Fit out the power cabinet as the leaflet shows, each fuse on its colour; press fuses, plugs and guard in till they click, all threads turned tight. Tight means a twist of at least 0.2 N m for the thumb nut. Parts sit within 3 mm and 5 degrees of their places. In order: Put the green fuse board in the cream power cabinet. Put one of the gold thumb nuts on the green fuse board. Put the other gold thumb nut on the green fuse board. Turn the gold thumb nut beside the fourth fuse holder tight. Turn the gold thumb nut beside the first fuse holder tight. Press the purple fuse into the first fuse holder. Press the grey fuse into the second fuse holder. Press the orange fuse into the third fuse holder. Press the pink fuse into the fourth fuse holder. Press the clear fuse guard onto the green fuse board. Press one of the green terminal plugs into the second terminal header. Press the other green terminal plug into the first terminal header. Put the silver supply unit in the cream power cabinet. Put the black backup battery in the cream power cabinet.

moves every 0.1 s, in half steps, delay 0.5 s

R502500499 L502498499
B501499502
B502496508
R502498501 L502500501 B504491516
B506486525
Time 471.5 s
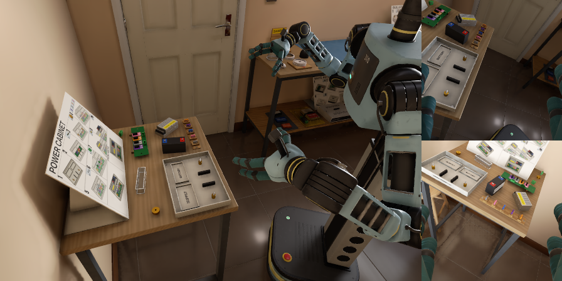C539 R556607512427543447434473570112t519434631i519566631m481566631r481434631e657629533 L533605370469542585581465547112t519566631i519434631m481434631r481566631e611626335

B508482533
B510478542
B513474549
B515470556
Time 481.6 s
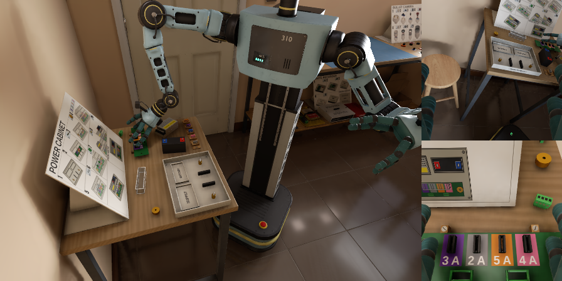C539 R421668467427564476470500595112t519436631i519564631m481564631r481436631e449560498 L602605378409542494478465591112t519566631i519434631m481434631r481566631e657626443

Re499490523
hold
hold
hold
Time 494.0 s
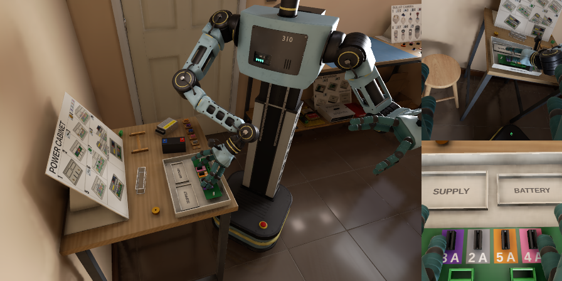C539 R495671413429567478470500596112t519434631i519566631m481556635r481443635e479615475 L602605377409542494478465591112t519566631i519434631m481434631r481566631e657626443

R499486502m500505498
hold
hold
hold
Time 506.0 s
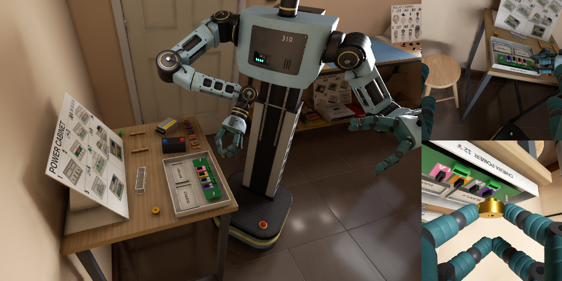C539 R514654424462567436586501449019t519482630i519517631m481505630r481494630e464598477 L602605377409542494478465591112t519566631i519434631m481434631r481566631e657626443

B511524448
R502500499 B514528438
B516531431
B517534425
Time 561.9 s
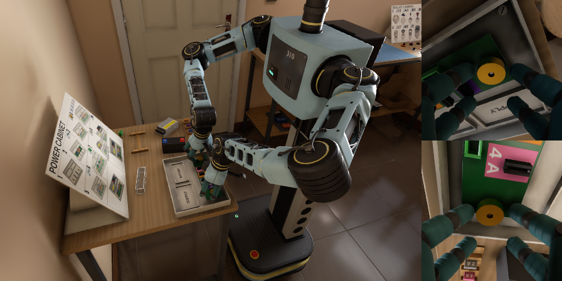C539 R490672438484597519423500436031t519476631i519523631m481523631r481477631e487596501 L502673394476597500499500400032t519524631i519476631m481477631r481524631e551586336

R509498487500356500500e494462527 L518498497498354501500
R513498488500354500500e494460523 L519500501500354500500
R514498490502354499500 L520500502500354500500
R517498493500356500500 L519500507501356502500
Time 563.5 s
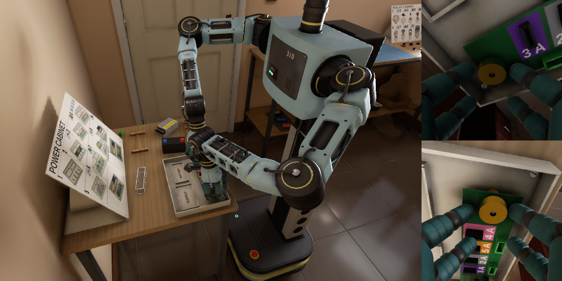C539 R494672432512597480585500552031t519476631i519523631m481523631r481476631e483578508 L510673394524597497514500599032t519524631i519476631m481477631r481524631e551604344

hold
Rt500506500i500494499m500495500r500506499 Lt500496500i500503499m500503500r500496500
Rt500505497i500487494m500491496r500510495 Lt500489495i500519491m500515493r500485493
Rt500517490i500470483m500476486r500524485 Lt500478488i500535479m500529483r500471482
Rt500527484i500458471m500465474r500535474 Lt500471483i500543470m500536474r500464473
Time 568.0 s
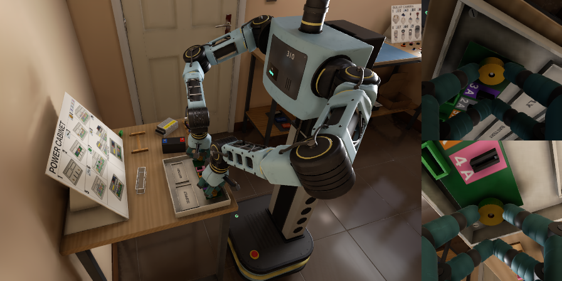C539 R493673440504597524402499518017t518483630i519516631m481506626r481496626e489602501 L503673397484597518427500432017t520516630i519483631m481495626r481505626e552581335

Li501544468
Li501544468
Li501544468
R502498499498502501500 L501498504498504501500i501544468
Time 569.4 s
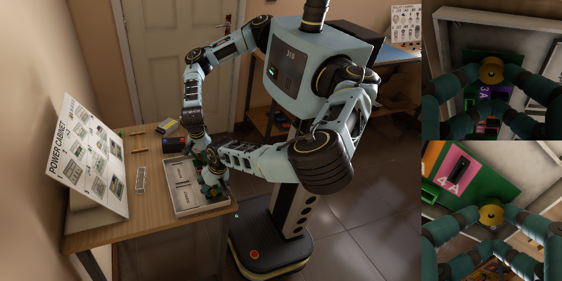C539 R495673439514597520420500560017t517483630i519516631m481506626r481496626e491605503 L504673398491597523406500465017t519516630i519483631m481495626r481505626e551579336

Ri498458470 Li501544468
R502498499500502500500i498458470 Li501544468
R501496498499514498500i498458470e496494501 Li501544468
R503498497498526499500i498458470 Li501544468
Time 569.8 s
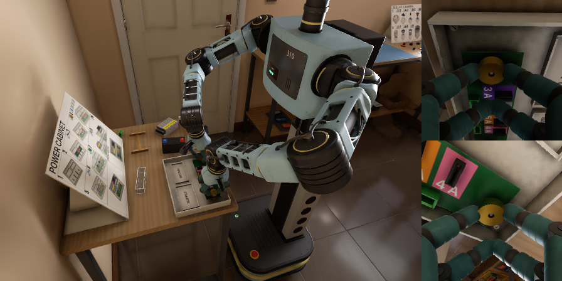C539 R495673439515597520422500563017t518483630i519516631m481506626r481496626e491605503 L505673398492597523405500470017t519516630i519483631m481495626r481505626e551579336

R503498497498534499500i498458470 Li501544468
R503498497498532501500i498458470 Li501544468
R503496497500522500500i498458470 Li501544468
Ri498458470 Li501544468
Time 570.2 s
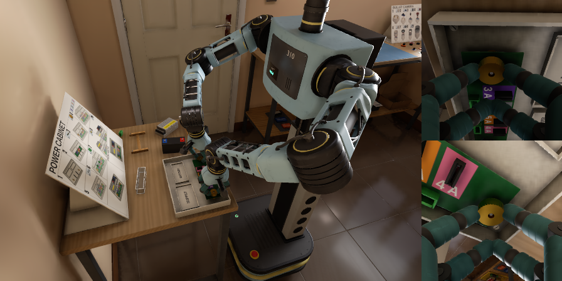C539 R495673439515597519423499564017t518483630i519516631m481506626r481496626e491605503 L505673398492597523405500470017t519516630i519483631m481495626r481505626e551579336

Ri498458470 Li501544468
Ri498458470 Li501544468
Rt502528485i497458470 Li501544468
R501500502500500500500i497458470 Li501544468
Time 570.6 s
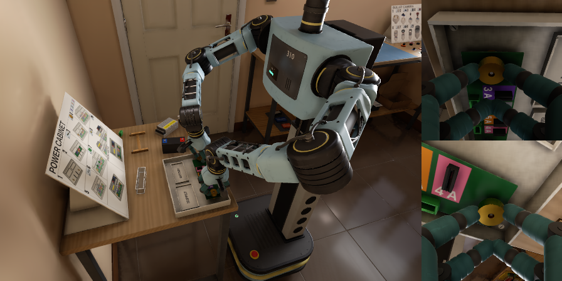C539 R495673438518597516435499576017t517483630i519516631m481506626r481496626e491606505 L505673398492597523405500470017t519516630i519483631m481495626r481505626e551579336

Ri497458470 Lt500471485i501544468
Ri497458470 Li501544468
Ri497458470 Li501544468
Rt500525488i498463476m500475483r500524483 Lt499475487i501539474m500525482r500475482
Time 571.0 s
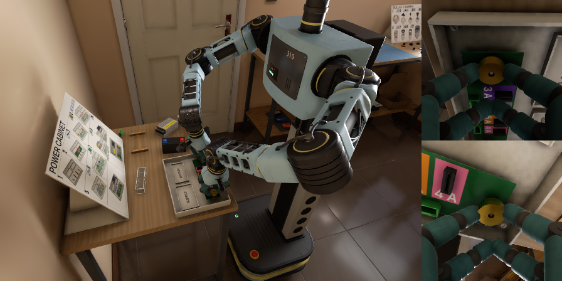C539 R496673438518597516437499577017t518483630i519516631m481506626r481496626e491606505 L505673398492597523405500470017t519516630i519483631m481495626r481505626e551579336

R500498500498498499500t500511496i499483493m500489494r500511494 L501498502498496501500t500489496i501519492m500511494r500489494
R500496500498496499500t500499500i500501500m500501500r500499500 L501498502498494501500t500501500i500499500m500499500r500501500
R500496500498494499500t501497500i500503500m500504500r500496500 L501498502500494500500t500503500i500497500m500496500r500504500
Rt501496500i500504500m500506500r500494500 L501498502500496500500t500504500i500496500m500494500r500506500
Rt500497500i500503500 Lt500506500i500495500m500488502r500511502
Ri500503500m500504501r500495501 Lm500487503r500512503
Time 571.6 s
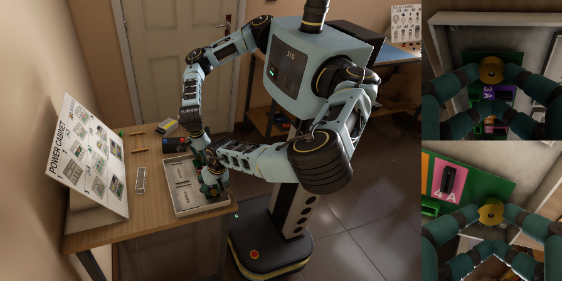C539 R496673438518597516436499577018t518482630i519517631m481506627r481496626e491606505 L505673398492597523405500469018t519517630i519483631m481495626r481505626e551579336

R502500501m500508503r500491503 Lt499502500i500498499m500489503r500511503
Ri500502500m500509503r500489504 Lm500493502r500507502
Rt500499501m500509503r500490503 Lm500496502r500504502
Rr500494502 Lr500502501
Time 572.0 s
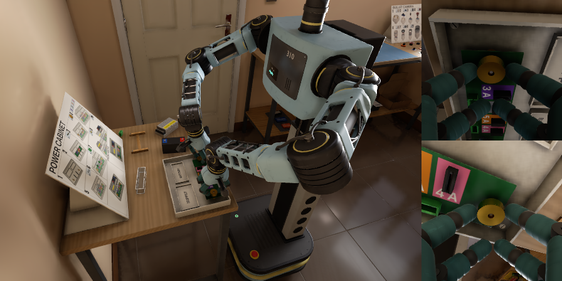C539 R495672438518597516434500575026t519478630i519521631m481511627r481490626e491605505 L504673398492597523406500466027t519522630i519478631m481488627r481512627e551579336

R501498502500492500500 L502500501500496500500t500500501i500500501
R501498502500482500500r500498501 L502500499500492500500
R499498504500462500500 L500498500500480500500
R495500506500442500500 L498498499500468500500
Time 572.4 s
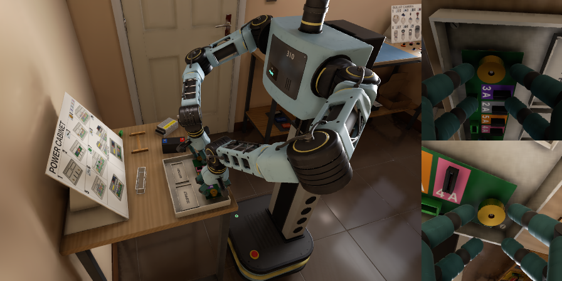C539 R495672438518597516434500575030t518477631i519523631m481520630r481480630e491605505 L504673398491597523406500466031t518524630i519476631m481478630r481522630e551579336

R494500506500424500500m500501500 L498498499500456500500
R492500507500414500500 L498500499500450500500
R494498506500422500500 L498500499500454500500
R493498504500434500500e493482490 L498498499500462500500
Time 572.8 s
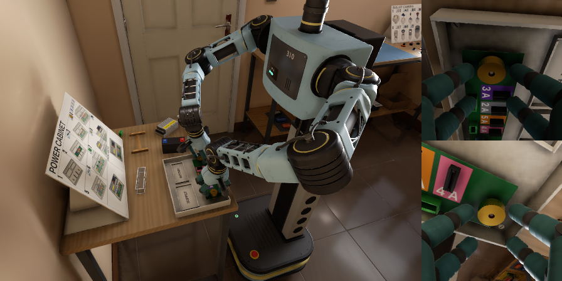C539 R495672438517597518427500569031t518476631i519523631m481523631r481477631e490605504 L504673398491597522408500462032t518524631i519476631m481476631r481523631e551579336

R497498503500458500500 L498498499500476500500
hold
hold
hold
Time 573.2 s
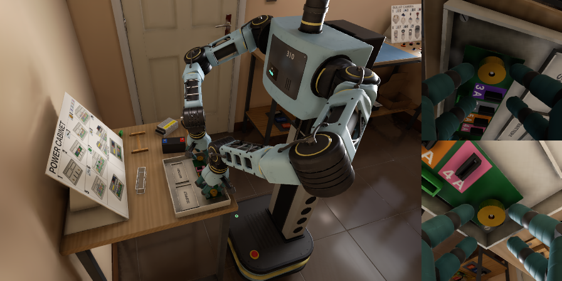C539 R493673439507597523404500528031t518476631i519523631m481523631r481477631e490603501 L503673398485597519421500439032t518524631i519476631m481476631r481523631e552580335

hold
hold
hold
Rt500512500i500488500m500489500r500512500 Lt500487500i500513500m500512500r500489500
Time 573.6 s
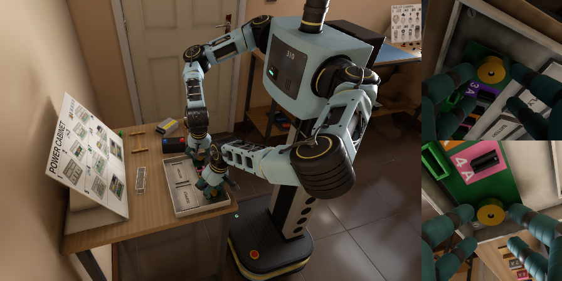C539 R493672439503597524401500510031t518476631i519523631m481524631r481477631e489601501 L503673397483597518428500431032t518524631i519476631m481476631r481523631e552581335

Rm500488500
Rt500506500i500495500m500494500r500505500 Lt500496498i500506498m500505498r500495499
Rt500510495i500483492m500487494r500514493 Lt500487493i500522489m500518491r500482491
Rt500521488i500467480m500473483r500528482 Lt500476486i500537477m500531480r500470480
Rt500529482i500458470m500466474r500535473 Lt500471483i500542470m500534475r500466475
R502498501498506501500m500473479r500527479 L503498503500506500500t500472484m500527480r500473480
R504498501499518502500t500531483i500458471m500472479r500528479 L506498505498520501500t500471484i500543469m500528479r500472480
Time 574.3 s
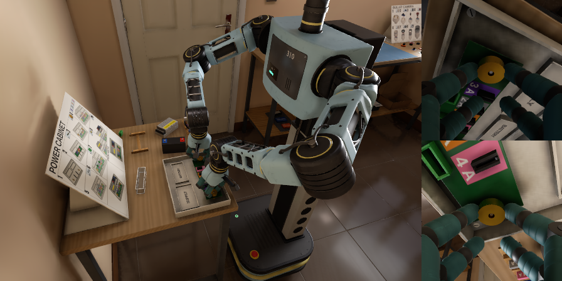C539 R493672439503597524401500510021t518482633i519519633m481514631r481486631e489601501 L503672397483597517428500431021t518518632i519481633m481486631r481514631e552581335

R504498501498530501500 L506498505498534501500
R506498500500538500500i500458470 L508498506498544501500
R504498501500536500500 L507498504500538500500
L505498503500524500500e494488502
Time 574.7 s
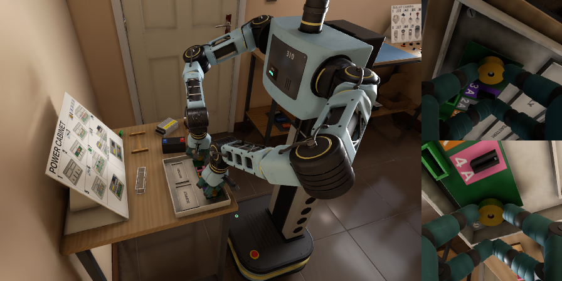C539 R493673440503597524401500511017t518483630i519516631m481505626r481496626e489601501 L503673397483597518428500431017t518516630i519483631m481495626r481505626e552581335

R502498501
hold
hold
R502498501500516500500 L505498503500516500500
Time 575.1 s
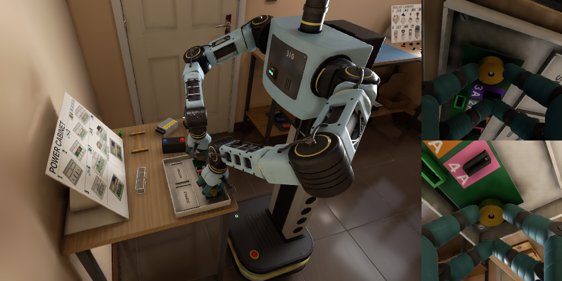C539 R494673439507597523404500530017t518483630i519516631m481505626r481496626e490603501 L504673398487597520415500448017t519516630i519483631m481495626r481505626e552580335

R504498501500526500500 L505498503500528500500
R504498501500526500500 L505498503501526502500
hold
L506498498498506501500
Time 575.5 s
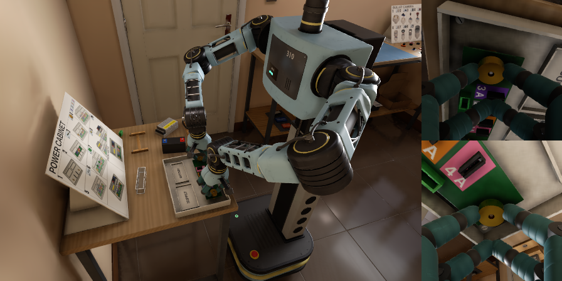C539 R494673439508597523406500533017t517483630i519516631m481505626r481496626e490603502 L504673398488597521413500451017t519516630i519483631m481495626r481505626e551579336

hold
hold
L506498498500514500500
L508498498500526500500
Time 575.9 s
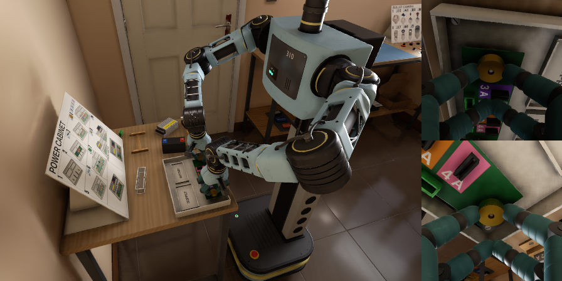C539 R494673439510597522410500544017t517483630i519516631m481505626r481496626e490604502 L504673399491597523407500462017t518516630i519483631m481495626r481505626e551579336

L508498498498526501500
L506498498498518501500
L505498496
hold
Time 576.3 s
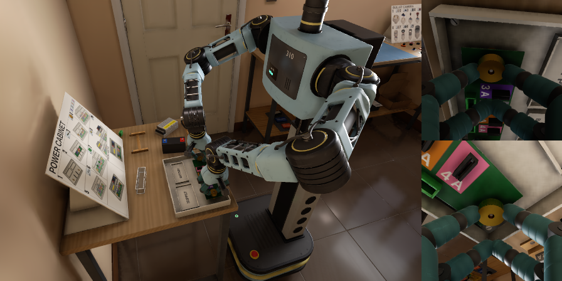C539 R494673439510597522410500544017t517483630i519516631m481505626r481496626e490604502 L504673399492597523406500467017t518516630i519483631m481495626r481505626e550579336

Rt502530484i499458470
Ri499458470
Ri499458470
Ri499458470 L502498499500500500500
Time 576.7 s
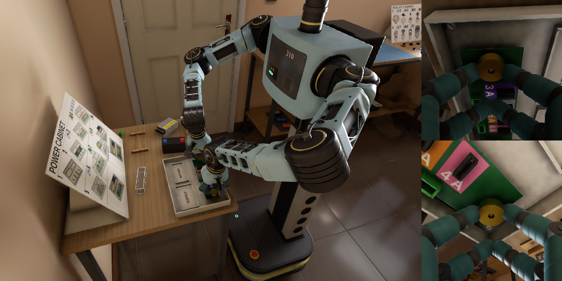C539 R494673439510597522410500544017t517483630i519516631m481505626r481496626e490604502 L505673399494597524403500476016t519516630i519483631m481495626r481505626e550579336

Ri499458470
Ri499458470 Lt500472485i501543468
Ri499458470
Ri499458470 L502498501500500500500
Ri499458470
Lm500527479r500473480
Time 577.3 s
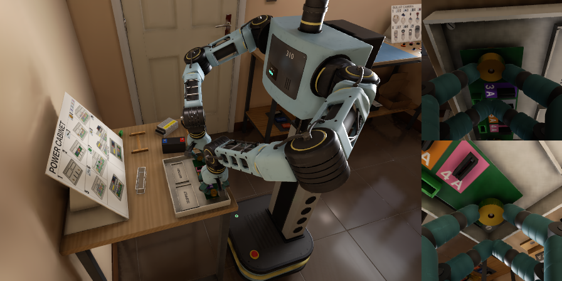C539 R494673439510597522410500544017t518483630i519516631m481505626r481496626e490604502 L504673399494597524403500476016t519515630i519483631m481495626r481505626e550579336

Rm500473479r500527479 Lm500526479r500474480
Ri500458469m500474479r500526479 L502498501r500474479
Rr500525479 Lm500525479r500475479
Rm500475479 Lr500476480
Rm500476479r500524479 Lm500524480r500477480
Rm500477480r500523479 Lm500523480
Rt500518493i500473487m500489491r500511491 L502498499500498500500t500484493i500527486m500511491r500489491
R500498500500498500500t500502499i500497499m500504500r500495500 L503498495498496501500t500498499i500503499m500495500r500505500
R500498500500494500500t500498500i500502500m500508502r500491502 L504498493498494501500t500502500i500498500m500491501r500509501
Rt500496500i500504500m500510502r500490502 Lt500504500i500497500m500490502r500510502
Rt500495500i500505500m500512503r500488503 Lt500504500i500496500
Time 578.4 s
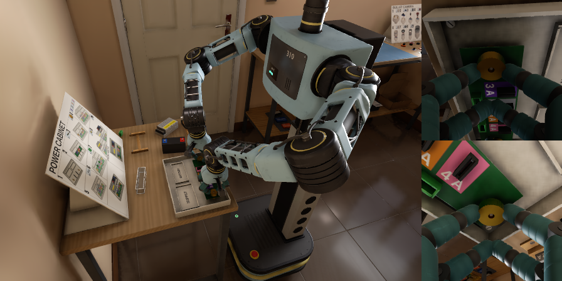C539 R494673439510597522410500544017t518483630i519516631m481506625r481496624e490604502 L504673400494597524403500476016t519515630i519484631m481495625r481505625e550579336

Rt501495500i500505500m500511504r500488504 Lm500497501r500503501
Rt501498500i500503500m500509504r500490504 Lt500501500m500497501r500502501
Rm500506503r500493503 Lt500501500m500494503r500506503
Rr500496502 Lt500501501i500499500m500493504r500507504
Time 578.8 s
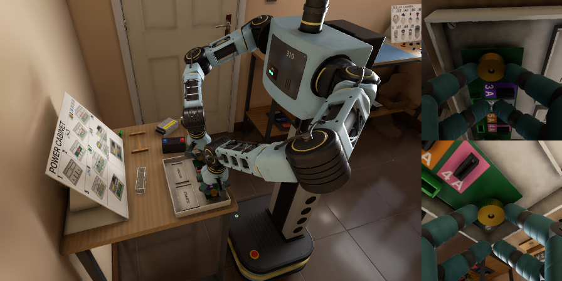C539 R494673439510597522409500542023t518480631i519519631m481512625r481489625e490604502 L505673399493597524404500473023t519519630i519480631m481488625r481512625e550579336

Rm500502501 Lt500502501m500493504r500507504
R503488503m500501501r500500501 L502488499
R501468504498498501500m500500501 L501464498
R498454507496488501500 L501444491499490502500r500502501
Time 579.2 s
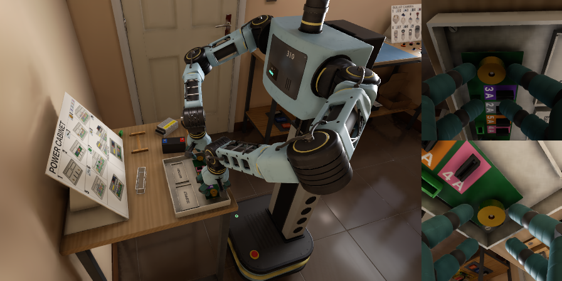C539 R494673439510597522409500542031t519476631i519523631m481523630r481477630e490604502 L505673398493597524404500473028t519521630i519478631m481483627r481517627e551579336

R497458509491472505500 L502436480496474507500
R491466517488452510500 L507438454494454514500
R482470529486434515500m500499500r500501500 L511436419496436522500r500499500
R469470543487420519500 L516434387498426528500r500499500
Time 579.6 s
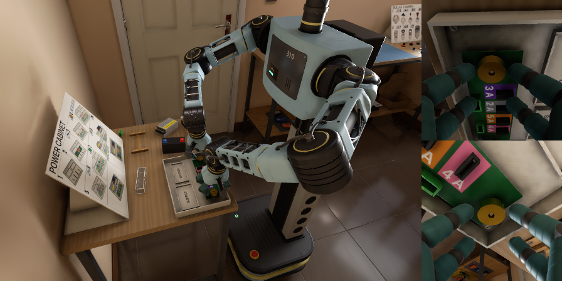C539 R494670439510597522409500541031t519476631i519523631m481525631r481475631e490603502 L505669398493597524404499473030t519523631i519477631m481476631r481523631e551578335

R457472557490412522500e493452581 L521438364502426529500
R448472568493408525500 L525444355507430529500
R437474580498408528500 L527452350509434529500
R431476588502408529500 L530456345511436530500
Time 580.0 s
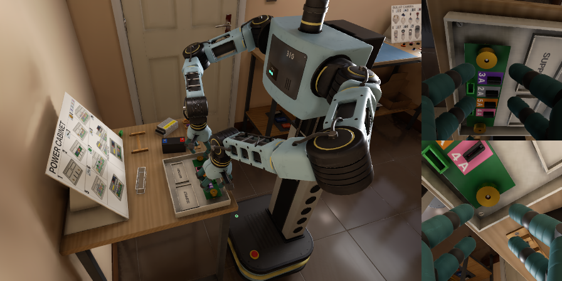C539 R492664442500599517402497519031t519476631i519523631m481524631r481476631e488599508 L505660391481597518413492452030t519523631i519477631m481476631r481524631e562573330

R426478594508408533500 L531460342514436533500
R424480594513410536500 L534466345519436536500
R424484594518412538500 L535474354522436539500
R425488592523414541500 L534484371525440541500e598520554
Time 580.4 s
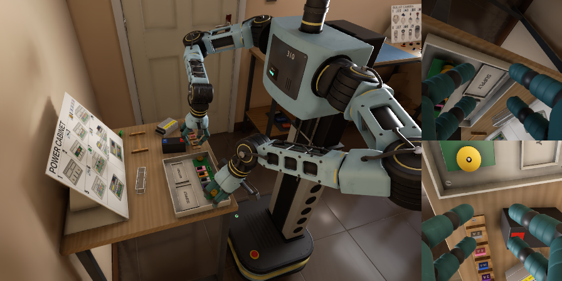C539 R483659452479598506407482466031t519476631i519523631m481524631r481476631e488591524 L508650367459591509442481420030t519523631i519477631m481476631r481523631e593575325

R429492589528418544500 L530494399527446540500e573524549
R437496580531420547500 L525506430525456534500
R444502571534424548500 L521516460518468526500
R457506557535430546500 L514520479511480515500
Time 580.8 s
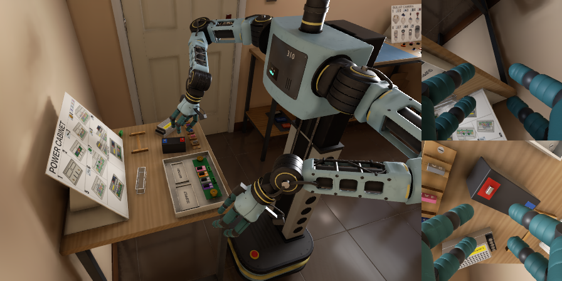C539 R469656467460591494443470423031t519476631i519524631m481524631r481476631e496584544 L513643340440580499480484403030t519523631i519477631m481476631r481523631e620579332

R469512543534440542500
R480516529528454536500
R487522519520470525500
R493520511511482515500
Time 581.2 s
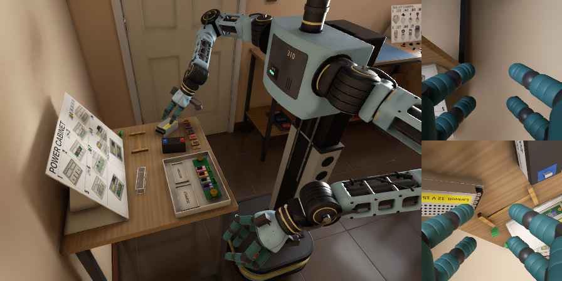C539 R455655482439578483500480402031t519476631i519524631m481524631r481476631e507581557 L518644325425565490511498401030t519523631i519477631m481476631r481523631e630583339

hold
R501504504501498504500
R502500501
hold
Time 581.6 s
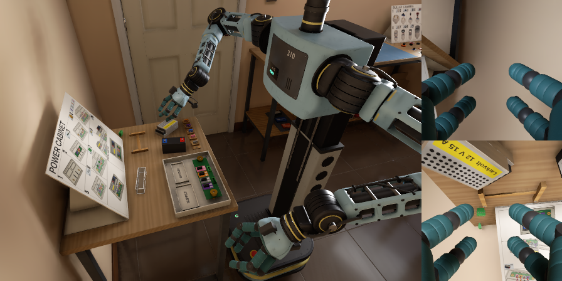C539 R451657487431569478527497404031t519476631i519524631m481524631r481476631e513581561 L518645324424564489514500401030t519523631i519477631m481476631r481523631e631584340

hold
L502500501 B496500500
B485501500
B469501501
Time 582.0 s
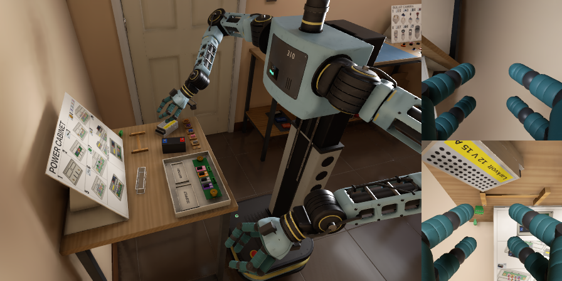C539 R451659488429567477531500405031t519476631i519524631m481524631r481476631e513582561 L518645324424564489514500401030t519523631i519477631m481476631r481523631e631584340

B456501501
B451501501
B455502500
B468501500
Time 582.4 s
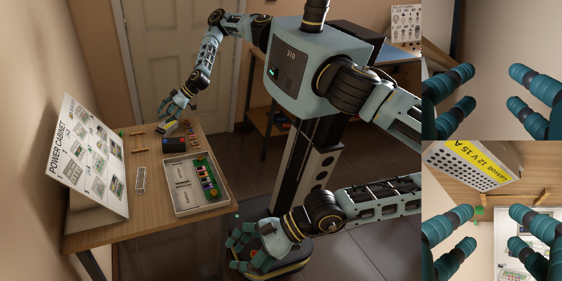C539 R452659488429567477531500405031t519476631i519524631m481524631r481476631e515582562 L519646325424565489514500401030t519523631i519477631m481476631r481523631e634584341

hold
hold
hold
hold
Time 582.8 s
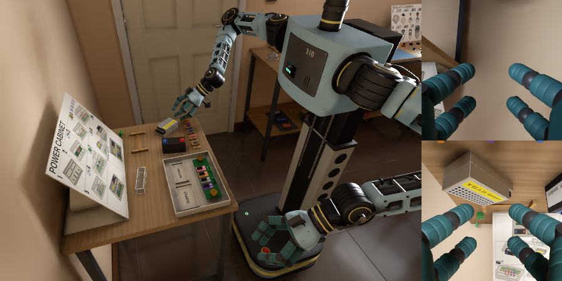C539 R472658493429566477531500405031t519476631i519524631m481524631r481476631e532582567 L540644331424564489514500401030t519523631i519477631m481476631r481523631e652584347

hold
L511494503
hold
hold
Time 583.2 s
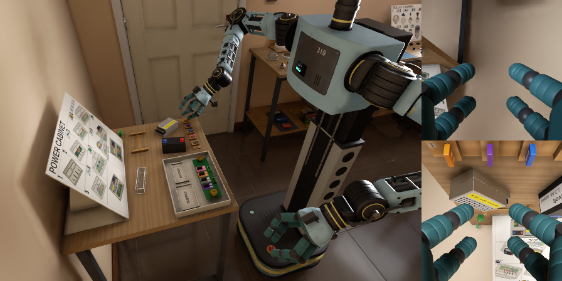C539 R473659494429567477531500405031t519476631i519524631m481524631r481476631e535582568 L540645331424565489514500401030t519523631i519477631m481476631r481523631e654584347

hold
hold
hold
R505500503i500499500m500498500r500501500
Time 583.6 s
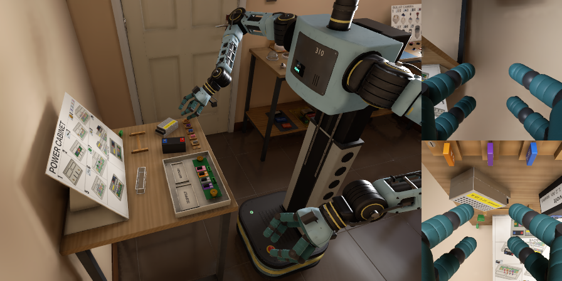C539 R474659494429566477531500405031t519476631i519524631m481524631r481476631e535582568 L542645331424564489514500401030t519523631i519477631m481476631r481523631e655584347

R505512503t500504500i500495500m500495500r500505500
R507526504m500495500
R507538504t500504500i500495500m500495500r500505500
R508542506t500504500i500496500m500496500r500504500
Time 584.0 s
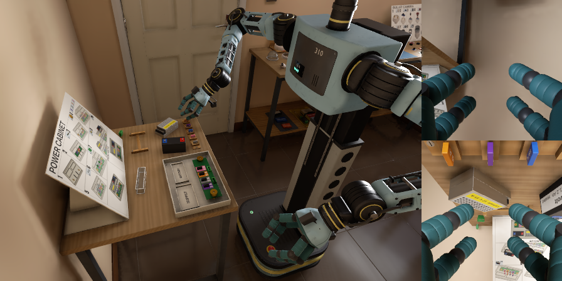C539 R474659494429567477531500405031t519476631i519524631m481524631r481476631e535582568 L541645331424564489514500401030t519523631i519477631m481476631r481523631e654584347

R506538505t499500500i500499500m500499500r500501500
R505530503t500507498i500487496m500487496r500512496
R502516501t500502500i500499500m500499500r500501500
Rt500508497i500488495m500487495r500512495
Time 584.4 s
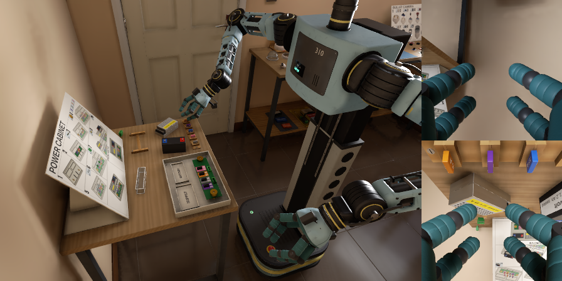C539 R474662494429567477531500405023t519480631i519519631m481519631r481481631e535583567 L541645331424564489514500401030t519523631i519477631m481476631r481523631e654584347

Rt500499501i500504501m500505501r500496501
Rr500496502
hold
hold
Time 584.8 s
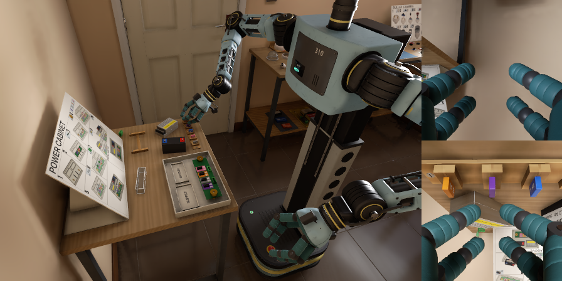C539 R475668495429567477531500405010t519485630i519512630m481511630r481488629e533586566 L541645331424564489514500401030t519523631i519477631m481476631r481523631e654584347

R500502500499502498500i500502501m500501501
R500506500r500499500
R500512500
R501516502
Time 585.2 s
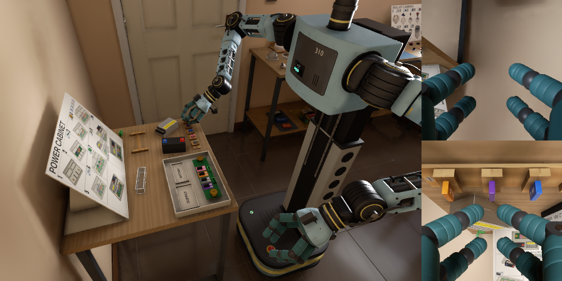C539 R475668495429567477531500405014t519485631i519514630m481515630r481486631e533586565 L541645331424564489514500401030t519523631i519477631m481476631r481523631e654584347

R502518501
R502518501
R502514501
hold
